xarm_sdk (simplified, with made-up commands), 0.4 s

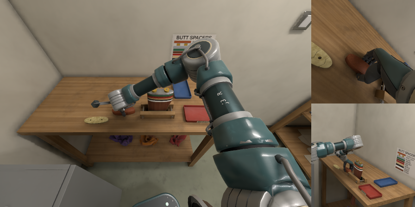R 588 25 836, 0 1 -100, 99 -12 0, 41, tips 15 18 124, 21 74 126, 4 74 125, -13 75 122, -27 74 109. Base. Head -18 48. Camera 138 -17 1368, 63 -21 -75, -30 -95 1
arm.set_servo_cartesian([588.5, 25.1, 835.6, 180.0, -0.7, 82.9])
arm.set_gripper_position(361)
arm.move_thumb(15.0, 18.0, 124.4)
arm.move_index(20.9, 74.1, 125.6)
arm.move_middle(4.2, 73.5, 125.2)
arm.move_ring(-12.6, 74.6, 121.7)
arm.move_little(-27.4, 73.6, 108.8)
base.move(0.0, 0.0, 0.0)
head.move(-17.6, 48.0)

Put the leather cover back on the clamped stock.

arm.set_servo_cartesian([588.4, 25.0, 835.7, 180.0, -0.7, 82.9])
arm.set_gripper_position(221)
arm.move_thumb(15.4, 23.4, 123.5)
arm.move_index(21.0, 68.7, 125.2)
arm.move_middle(3.7, 71.0, 125.0)
arm.move_ring(-12.6, 66.4, 121.7)
arm.move_little(-27.4, 68.2, 108.8)
head.move(-17.5, 48.0)
